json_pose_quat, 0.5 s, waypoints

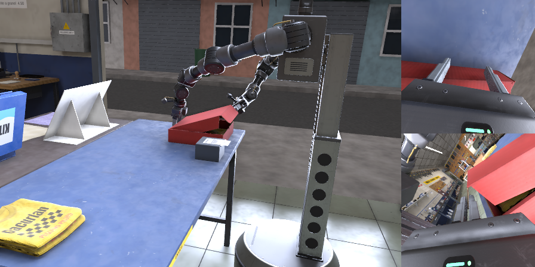R 366 -128 942, -3 100 1, 79 3 -62, 6. L 669 -7 853, 20 -23 -95, 3 -97 24, 80. Base. Camera 11 1652 1331, 28 -92 -28, -95 -31 4
{"right": {"position": [0.366, -0.128, 0.942], "rotation": [0.642, -0.629, -0.318, -0.301], "gripper": 0.006}, "left": {"position": [0.669, -0.007, 0.853], "rotation": [0.121, 0.988, 0.025, 0.097], "gripper": 0.080}, "base": [0.000, 0.000, 0.000]}

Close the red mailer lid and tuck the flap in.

{"right": {"position": [0.377, -0.127, 0.934], "rotation": [0.578, -0.565, -0.424, -0.408]}, "left": {"rotation": [0.121, 0.988, 0.027, 0.097]}}
